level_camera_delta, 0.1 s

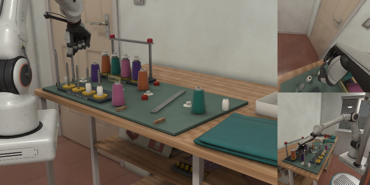R -332 327 1783, -13 99 5, 11 -4 99, 12, tips 24 43 155, 25 91 156, 9 62 106, -14 57 94, -30 56 85. Base. Camera 466, -1 28 96, 100 3 0

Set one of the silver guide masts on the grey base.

R500500500500500500495t500504500i500496500m500500500r499500500l501500500 B500500500
